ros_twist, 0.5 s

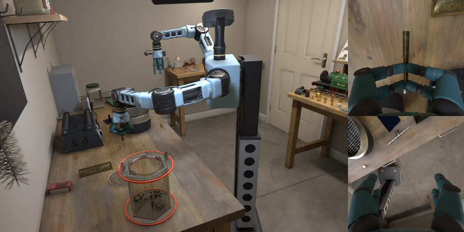R 438 -334 299, -1 0 -100, 1 -100 0, 112, tips 19 -66 131, 19 66 131, -19 66 131, -19 -66 131. L 565 214 79, 11 -1 -99, 93 36 10, 0, tips 19 7 107, 19 -7 107, -19 -7 107, -19 7 107. Base. Camera 139 1324 642, 12 -92 -38, -99 -11 -6

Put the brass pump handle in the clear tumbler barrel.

right_twist: {linear: {x: 0.000, y: 0.001, z: 0.000}, angular: {x: 0.00, y: 0.00, z: 0.00}}
right_gripper: {position: 0.112}
right_thumb: {thumb_x: 0.000, thumb_y: 0.000, thumb_z: 0.000}
right_index: {index_x: 0.000, index_y: 0.000, index_z: 0.000}
right_middle: {middle_x: 0.000, middle_y: 0.000, middle_z: 0.000}
right_ring: {ring_x: 0.000, ring_y: 0.000, ring_z: 0.000}
left_twist: {linear: {x: -0.028, y: 0.221, z: 0.154}, angular: {x: -0.05, y: -0.35, z: 0.79}}
left_gripper: {position: 0.000}
left_thumb: {thumb_x: 0.000, thumb_y: 0.000, thumb_z: 0.000}
left_index: {index_x: 0.000, index_y: 0.000, index_z: 0.000}
left_middle: {middle_x: 0.000, middle_y: 0.000, middle_z: 0.000}
left_ring: {ring_x: 0.000, ring_y: 0.000, ring_z: 0.000}
cmd_vel: {linear: {x: 0.000, y: 0.000}, angular: {z: 0.000}}
